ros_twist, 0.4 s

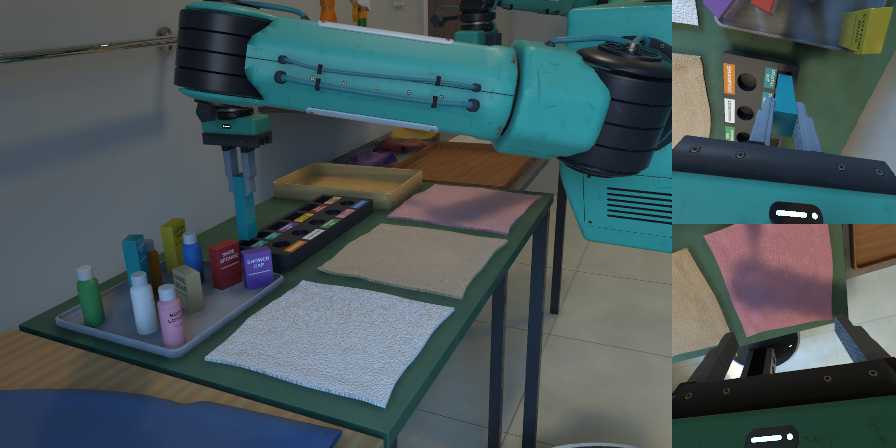R 431 -256 989, 0 0 -100, 0 -100 0, 110. L 667 189 887, 0 1 -100, 99 11 0, 21. Base. Camera -68 942 1173, 55 -77 -33, -82 -57 -6

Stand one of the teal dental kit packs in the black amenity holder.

right_twist: {linear: {x: 0.000, y: 0.000, z: 0.000}, angular: {x: 0.00, y: 0.00, z: 0.00}}
right_gripper: {position: 0.110}
left_twist: {linear: {x: -0.002, y: 0.002, z: -0.026}, angular: {x: 0.00, y: 0.00, z: 0.00}}
left_gripper: {position: 0.018}
cmd_vel: {linear: {x: 0.000, y: 0.000}, angular: {z: 0.000}}
